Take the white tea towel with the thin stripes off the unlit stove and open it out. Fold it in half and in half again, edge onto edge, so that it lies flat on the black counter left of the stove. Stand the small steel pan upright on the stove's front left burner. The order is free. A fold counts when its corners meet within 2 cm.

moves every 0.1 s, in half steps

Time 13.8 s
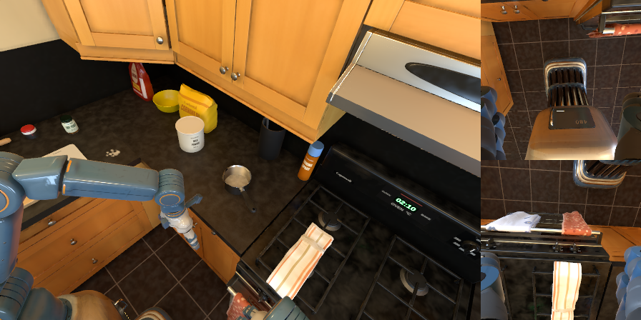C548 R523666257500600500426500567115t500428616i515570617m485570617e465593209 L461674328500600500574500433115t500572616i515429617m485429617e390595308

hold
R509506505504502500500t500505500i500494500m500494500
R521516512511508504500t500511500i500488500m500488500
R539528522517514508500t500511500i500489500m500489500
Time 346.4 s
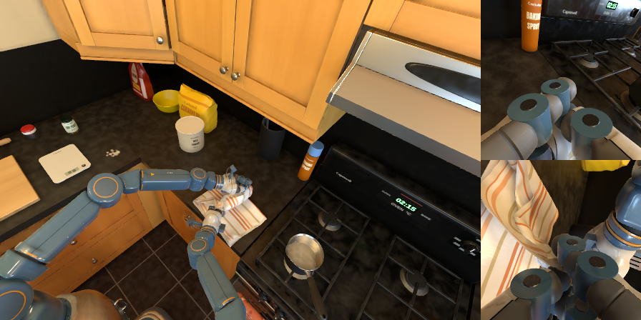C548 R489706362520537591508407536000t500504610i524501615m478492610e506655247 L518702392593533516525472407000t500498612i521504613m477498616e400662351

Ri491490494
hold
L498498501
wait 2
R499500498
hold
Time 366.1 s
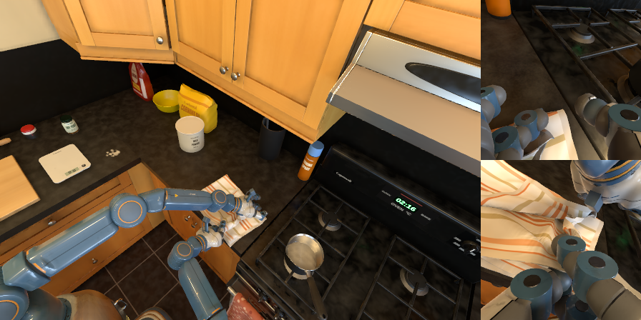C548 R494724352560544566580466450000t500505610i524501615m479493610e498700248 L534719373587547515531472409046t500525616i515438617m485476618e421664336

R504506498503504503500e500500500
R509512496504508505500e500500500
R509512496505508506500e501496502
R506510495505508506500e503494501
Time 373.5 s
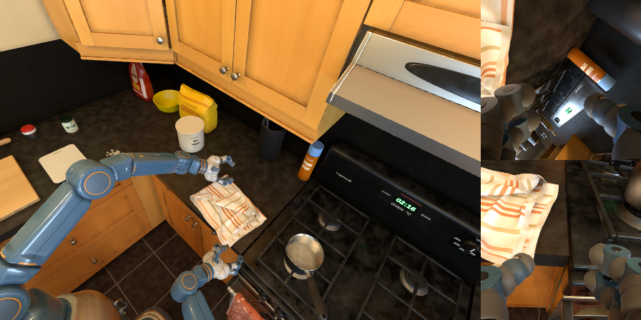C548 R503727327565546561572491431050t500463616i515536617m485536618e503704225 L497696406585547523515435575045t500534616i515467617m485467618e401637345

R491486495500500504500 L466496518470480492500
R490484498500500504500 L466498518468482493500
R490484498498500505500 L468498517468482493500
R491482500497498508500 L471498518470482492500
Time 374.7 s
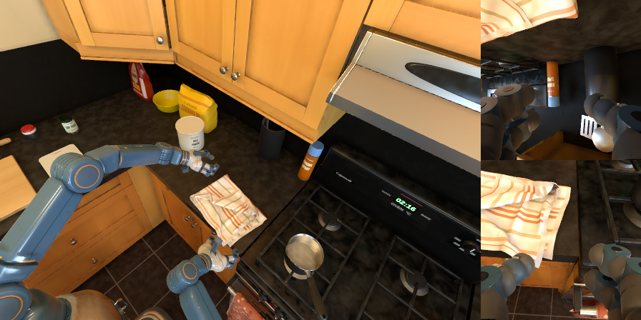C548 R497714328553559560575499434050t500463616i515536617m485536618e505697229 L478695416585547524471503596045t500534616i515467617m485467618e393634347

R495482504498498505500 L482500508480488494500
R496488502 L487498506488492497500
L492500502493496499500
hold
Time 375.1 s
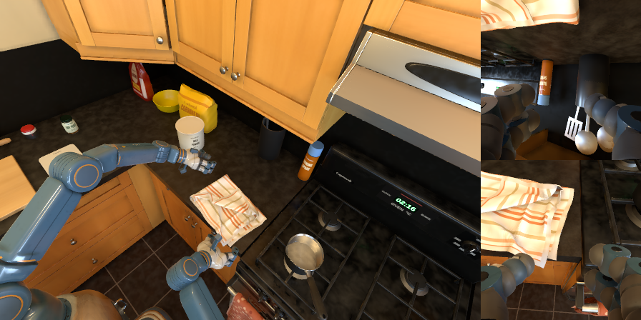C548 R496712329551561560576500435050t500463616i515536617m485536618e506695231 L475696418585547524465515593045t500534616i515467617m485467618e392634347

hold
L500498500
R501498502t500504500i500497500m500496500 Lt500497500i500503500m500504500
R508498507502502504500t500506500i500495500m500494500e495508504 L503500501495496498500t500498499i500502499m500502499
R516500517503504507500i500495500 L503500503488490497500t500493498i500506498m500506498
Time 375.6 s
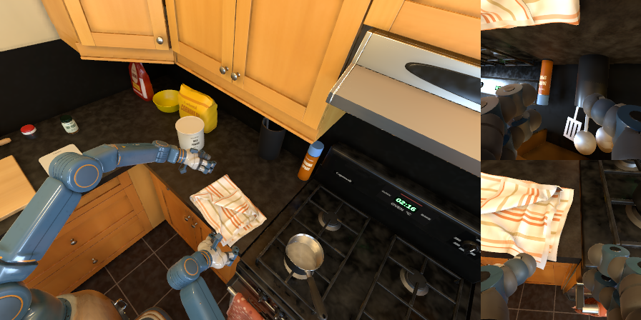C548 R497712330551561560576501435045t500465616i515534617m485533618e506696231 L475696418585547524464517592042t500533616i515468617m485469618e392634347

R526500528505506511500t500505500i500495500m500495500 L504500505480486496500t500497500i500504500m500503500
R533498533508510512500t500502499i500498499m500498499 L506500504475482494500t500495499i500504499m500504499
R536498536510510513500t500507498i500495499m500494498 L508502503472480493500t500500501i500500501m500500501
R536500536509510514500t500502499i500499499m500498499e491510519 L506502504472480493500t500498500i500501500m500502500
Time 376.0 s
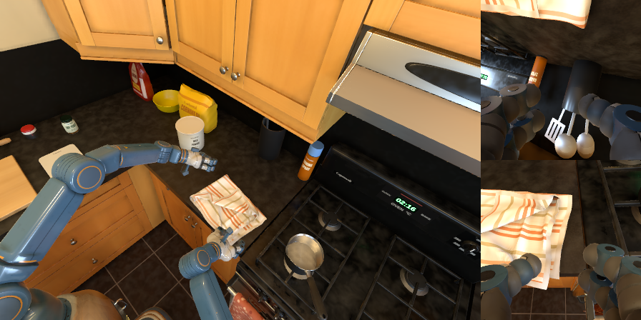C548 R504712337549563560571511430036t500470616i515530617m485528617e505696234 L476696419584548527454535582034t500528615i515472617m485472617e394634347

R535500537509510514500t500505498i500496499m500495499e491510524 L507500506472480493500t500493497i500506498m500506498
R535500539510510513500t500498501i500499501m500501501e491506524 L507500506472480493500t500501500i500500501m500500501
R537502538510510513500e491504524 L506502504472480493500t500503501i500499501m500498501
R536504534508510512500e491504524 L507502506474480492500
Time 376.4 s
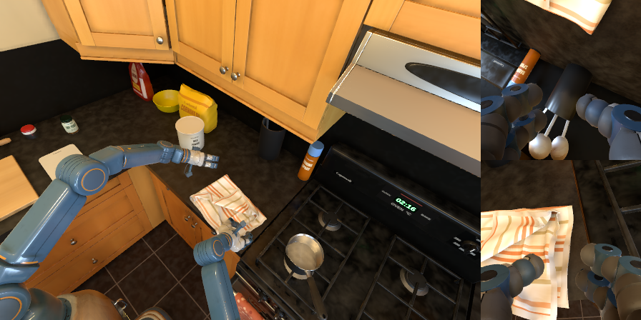C548 R512712346547564561563523426033t500472615i515528617m485527617e503698240 L478696420582549529445553564032t500527615i515473617m485474617e396635346

R535508532508510512500 L507504506474480492500
R533510533509508511500 L507502506472480493500
R533512533509508509500 L506500504473478490500
R532516531507508510500e495492522 L508502503473478490500
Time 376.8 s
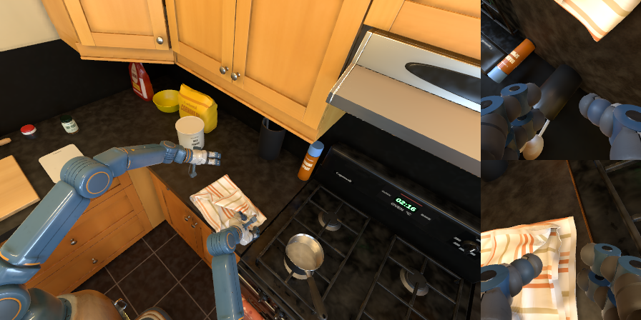C548 R520715353546564561556533424035t500470616i515528618m485528618e501698245 L480697422580550532441568543035t500529616i515472617m485472618e399636345

R530516532507508510500e498484519 L505504506474478492500
R532518531509508509500e495488522 L507504506474480492500
R531520530509508509500e489498525 L508502503473480490500
R530520528509508509500e486506526 L506504504473478490500
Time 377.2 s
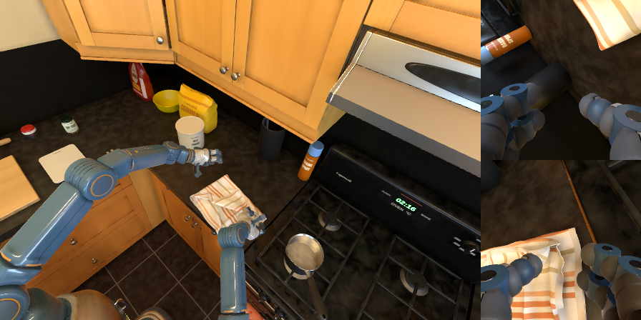C548 R527719360545565562548541423035t500470616i515528618m485528618e499696250 L481698423579552534441579518035t500530616i515472617m485472618e402637344

R529518529507508510500 L504504505476480491500
R528518527506506508500 L504502505479482492500
R520512519505504506500 L504500505484486494500
R512508512504504505500 L504500500489490496500
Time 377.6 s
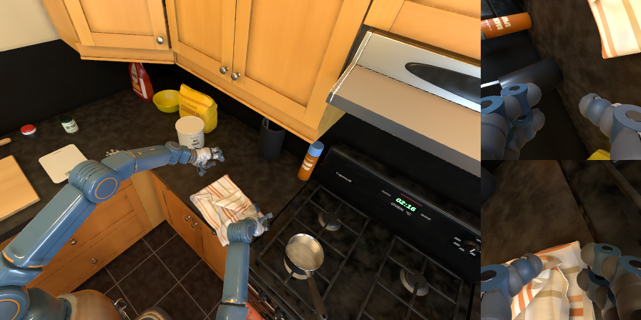C548 R533723366543565563541548423035t500470616i515528618m485528618e496696256 L482699424577553536445583497035t500530616i515472617m485472618e404639344

L502500499495496498500
hold
L497500499500500500500
hold
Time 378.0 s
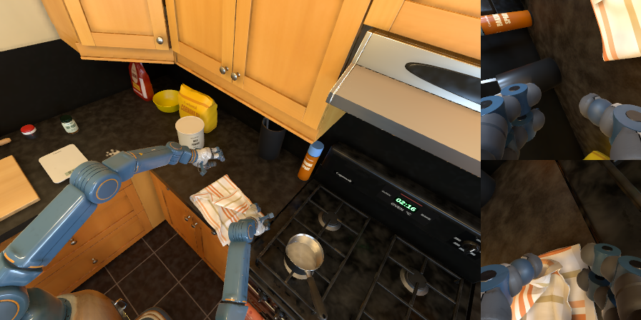C548 R534723367543564563540549423035t500470616i515528618m485528618e496696257 L483699424577553537445583493035t500530616i515472617m485472618e404639343

hold
R503506505
R503512512
R501514513
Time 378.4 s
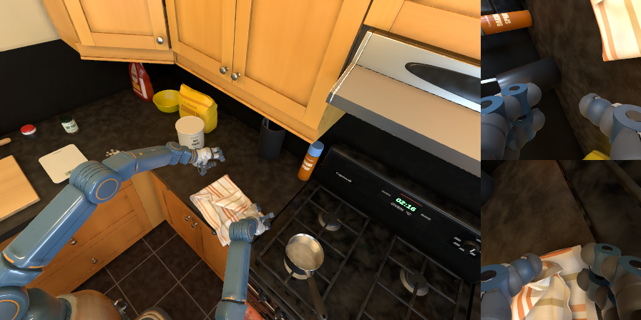C548 R534725368543564563540549423035t500470616i515528618m485528618e495695258 L483699424577553537445583493035t500530616i515472617m485472618e404639343

R501514513
R497510512
R493508514
R491504515
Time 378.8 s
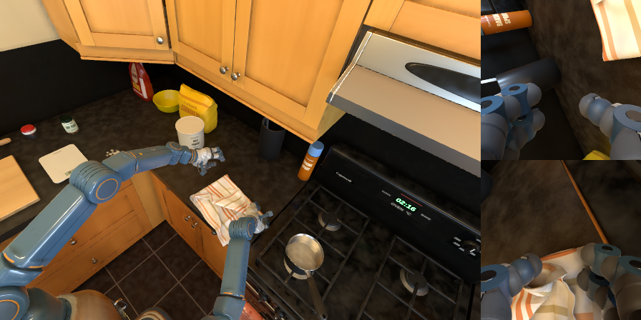C548 R534728371543564563540549423035t500470616i515528618m485528618e493695262 L483699424577553537445583493035t500530616i515472617m485472618e404639343

R490502516
R493502508
hold
hold
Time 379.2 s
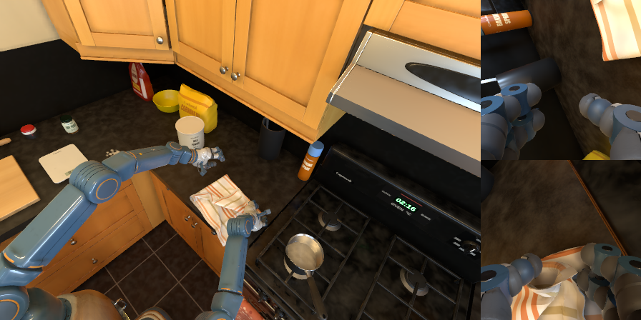C548 R533728373543564563540549423035t500470616i515528618m485528618e492695264 L483699424577553537445583493035t500530616i515472617m485472618e404639343

hold
R501498506
R500500513
R496500515
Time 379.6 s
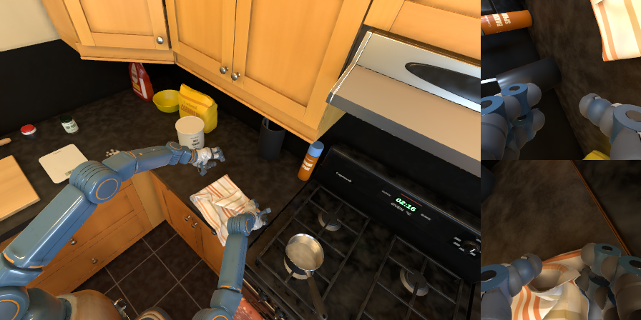C548 R533728375543564563540549423035t500470616i515528618m485528618e491694265 L483699424577553537445583493035t500530616i515472617m485472618e404639343

R492500512
R494498507
hold
hold
Rt500505500i500494500m500495500
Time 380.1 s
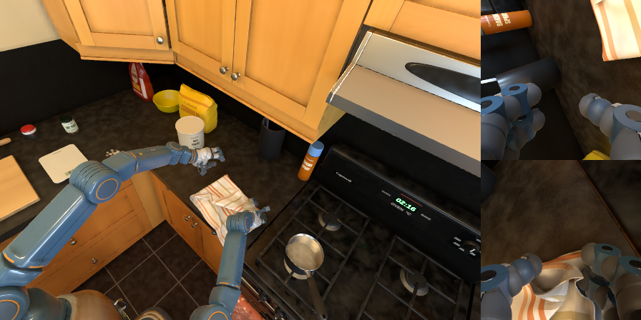C548 R532728377543564563540549423035t500470616i515528618m485528618e489693267 L483699424577553537445583493035t500530616i515472617m485472618e404639343

hold
Rt500505500i500494500m500494500
Rt500505500i500494500m500494500
Rt500505500i500494500m500494500
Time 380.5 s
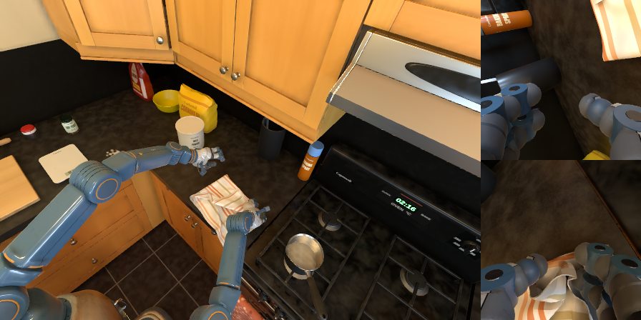C548 R532728377543564563540549423022t500476616i515521618m485521618e489693267 L483699424577553537445583493035t500530616i515472617m485472618e404639343

Rt500505500i500494500m500494500
Rt500506499i500493499m500494499
Rt500506499i500493500m500494499
Rt500505500i500492502m500493502
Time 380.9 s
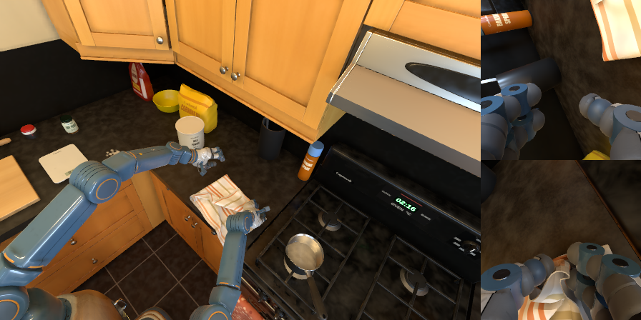C548 R532728377543564563540549423009t500483616i515515618m485515618e489693267 L483699424577553537445583493035t500530616i515472617m485472618e404639343

Rt500504501i500493502m500494503
Rt500504500i500492499m500492500
Rt500505500m500492498
Rt500506500i500495498
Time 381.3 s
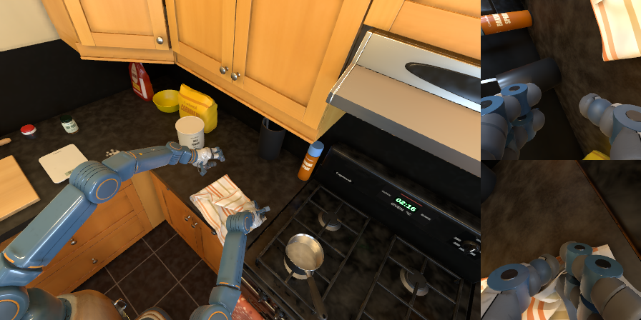C548 R532728377543564563540549423000t500488616i515508619m485509620e489693267 L483699424577553537445583493035t500530616i515472617m485472618e404639343

Rt500505500
Rt500506500m500497499
Rt500506499
hold
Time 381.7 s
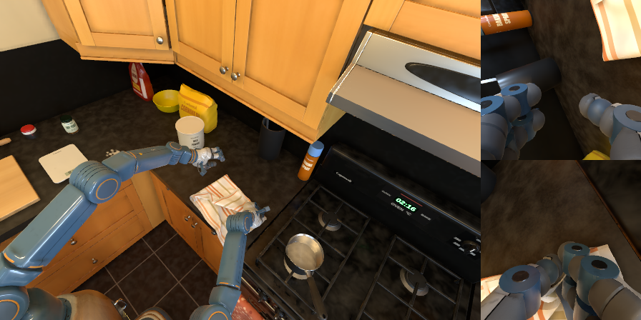C548 R532728377543564563540549423000t500492617i515507619m484508620e489693267 L483699424577553537445583493035t500530616i515472617m485472618e404639343

Ri500503501m501500500
Rt500505497i500499500m501498499
Rt500508495i500497498m501495497
Rt500509493i500494497m501493496
Rt500509494
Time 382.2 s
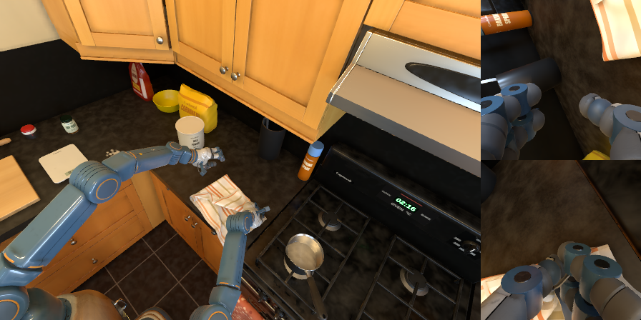C548 R532728377543564563540549423000t500494616i516506619m483507619e489693267 L483699424577553537445583493035t500530616i515472617m485472618e404639343

hold
R501500497
hold
R500500496
R500500496
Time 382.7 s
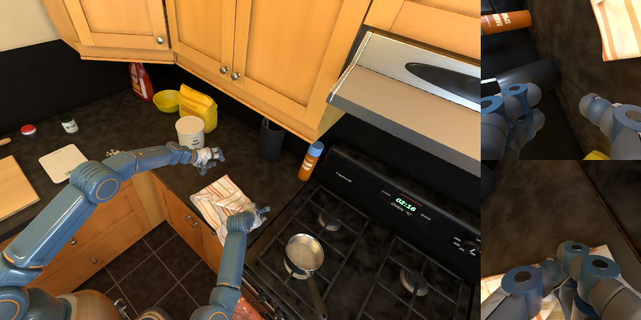C548 R532728376543564563540549423000t500495616i516506619m482507619e490693267 L483699424577553537445583493035t500530616i515472617m485472618e404639343

R502500495
R502500495
R502500495
R500500496
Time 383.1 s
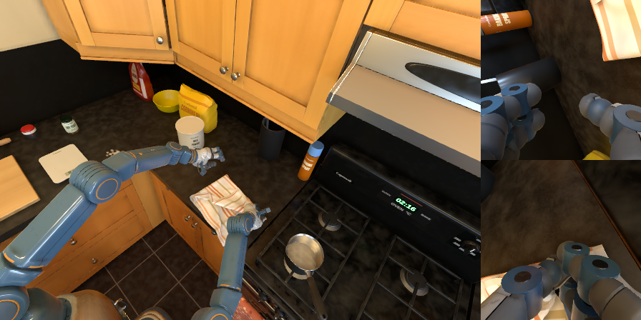C548 R533729375543564563540549423000t500495616i516506619m482507619e490694266 L483699424577553537445583493035t500530616i515472617m485472618e404639343

R500500496
R500500496
hold
R499500498
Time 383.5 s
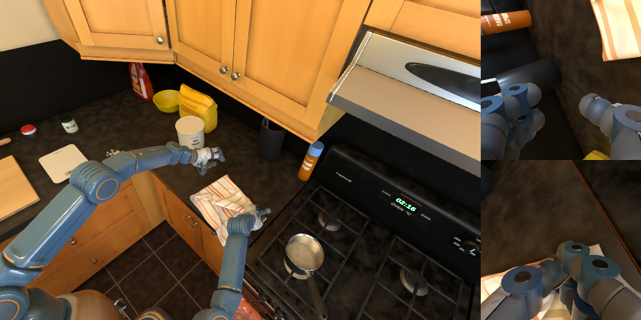C548 R533729375543564563540549423000t500495616i516506619m482507619e491694265 L483699424577553537445583493035t500530616i515472617m485472618e404639343

R499500498
hold
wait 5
R502496499 L500500500494494496500
R506494499 L501500502487490495500
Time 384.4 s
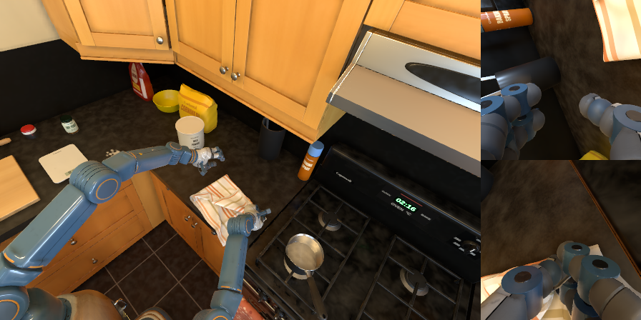C548 R533729375543564563540549423000t500495615i516506619m482507619e491694265 L483699424576553537447584489035t500530616i515472617m485472618e404639343

R509494500 L501502502481486493500
R509494500 L503502501478482490500
R509492500 L503502501475480489500
R511492499 L503502501474478488500
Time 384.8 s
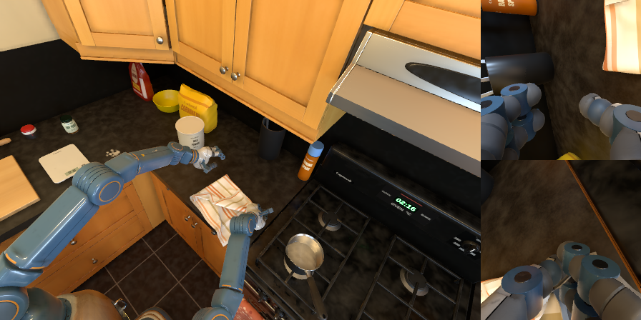C548 R535728375543564563540549423000t500495615i516506619m482507619e491693266 L483700425575554538456584467035t500530616i515472617m485472618e406640343

R513494499 L503502501474478488500
R513494499 L503502501475480489500
R513496499 L503502501475480489500
R513498499 L502502499474480488500
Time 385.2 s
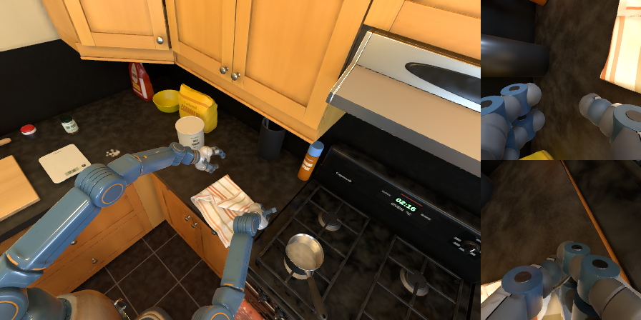C548 R538727375543564563540549423000t500495615i516506619m482507619e491691267 L484701425574555539469579448035t500530616i515472617m485472618e408641342

R513498499 L501500502476478487500
R513498499 L501500502476478487500
R513498499 L502502499477480489500
R511498499 L503502501478482490500
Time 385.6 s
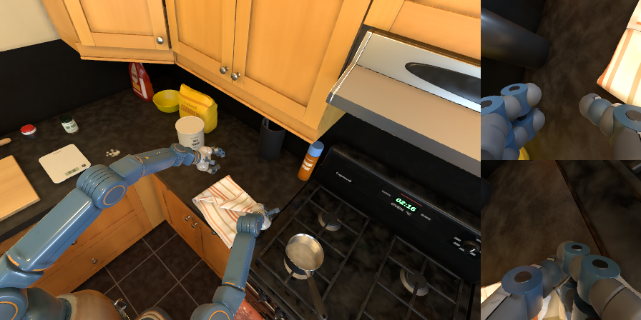C548 R541727375543564563540549423000t500495615i516506619m482507619e490690268 L485701425572556541488569428035t500530616i515472617m485472618e409641341

R508498498 L501500502483486492500
R506498499 L500500500489492494500
L499500498
hold
hold
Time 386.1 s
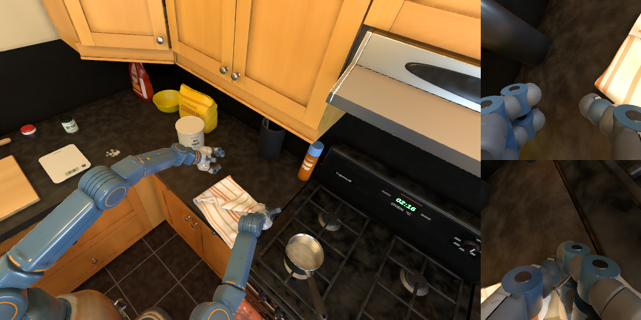C548 R542727375543564563540549423000t500495615i516506619m482507619e490689269 L485702425572556541494564423035t500530616i515472617m485472618e410642341

hold
R499500498t500505496i499497498m503496498 L482500490495494494500t500506500i500494500m500494500
R497502499t500496499i499505500m503504500 L464502479490488487500t500511500i500489500m500489500
R495500498t500485501i499512500m503510500 L447504467488482484500t500516500i500484500m500484500
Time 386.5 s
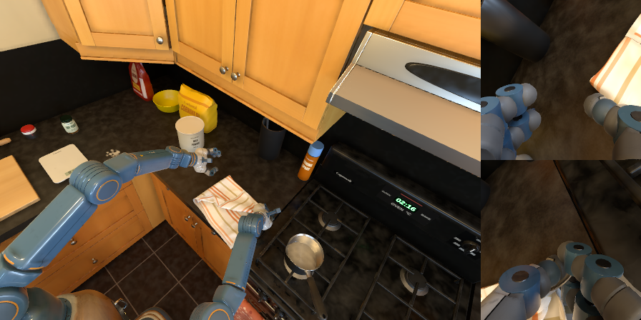C548 R542727375543564563540549423000t500494615i516507618m482507619e490689268 L480702423573553543503560420048t500536616i515466618m485466618e406637342

R493500499t500482502i499513499m503516500 L441506457485480481500t500518500i500481500m500482500
R496502500t500482501i500515500m503516499 L437510454482480480500t500519500i500480500m500480500
R496502500t500490500i500510500m501511499 L438516456482480480500t500518500i500481500m500481500
Rt500496499 L441522457485480481500m500487499
